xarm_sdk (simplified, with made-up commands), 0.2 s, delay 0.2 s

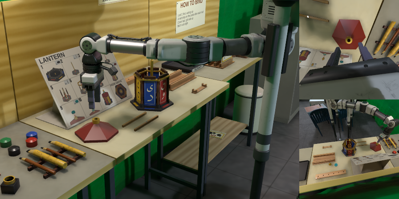R 524 624 131, 0 0 -100, -73 69 0, 56. Base. Camera -686 1158 677, 78 -50 -38, -54 -84 0
arm.set_servo_cartesian([523.7, 624.0, 131.2, 179.9, -0.2, -133.4])
arm.set_gripper_position(431)
base.move(0.0, 0.0, 0.0)

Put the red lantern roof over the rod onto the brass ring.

arm.set_servo_cartesian([523.8, 624.0, 107.6, 179.9, -0.1, -133.4])
base.move(0.1, 0.1, 0.0)
